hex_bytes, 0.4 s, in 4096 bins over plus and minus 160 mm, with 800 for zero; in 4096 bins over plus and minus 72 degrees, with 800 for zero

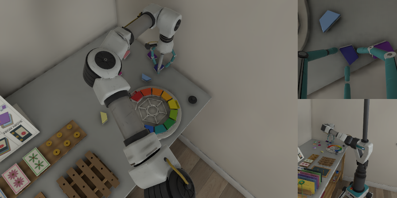R 118 795 608, 0 100 0, 25 0 97, 57, tips 0 -35 200, 30 18 199, -31 18 199. Base. Camera 818, 7 88 46, 100 -7 0

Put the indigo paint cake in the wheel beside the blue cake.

7FE7FC823800800800ABF800800800800800800800800800800800800
